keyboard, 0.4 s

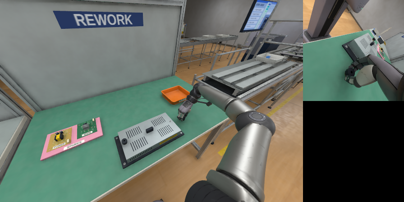R 197 483 423, 0 100 0, -83 0 -55, 17, tips 13 25 104, 20 55 105, 5 54 104, -8 36 47. Base. Camera 1306, 0 63 77, 100 0 0

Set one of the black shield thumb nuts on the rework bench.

> f4 e1 x14 thumb -1 -16 5 index 2 9 3 middle 0 8 3
